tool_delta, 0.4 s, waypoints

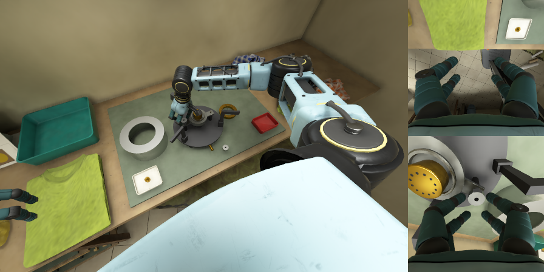R -104 536 418, -17 98 7, -54 -4 -84, 34, tips 18 -25 131, 19 25 131, -19 18 130, -19 -18 130. L -407 351 12, 2 100 1, 89 -3 46, 62, tips 19 39 131, 19 -39 131, -19 -39 131, -19 39 131. Base. Head -34 59. Camera 665, 0 86 51, 100 0 0

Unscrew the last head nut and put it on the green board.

R507486498527500610491t500506500i500494500m500500502r500499502 L500500500500500500501t500500500i500500500m500500500r500500500 B500500500
